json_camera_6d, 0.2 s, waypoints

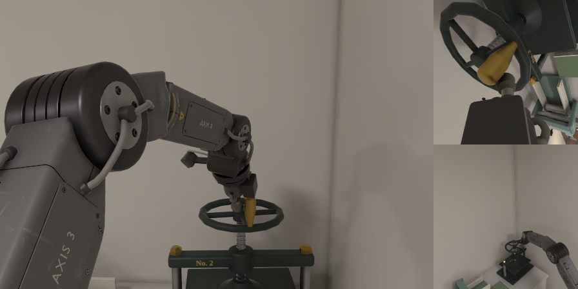R 43 125 866, 16 72 67, -27 69 -68, 40. Camera 630, -1 -98 -20
{"arm": {"position": [0.043, 0.125, 0.866], "rotation": [0.951, 0.072, -0.301, -0.266, 0.687, -0.676], "gripper": 0.040}}

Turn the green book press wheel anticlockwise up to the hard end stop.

{"arm": {"position": [0.084, 0.122, 0.870], "rotation": [0.951, 0.084, -0.297, -0.262, 0.727, -0.635], "gripper": 0.040}}
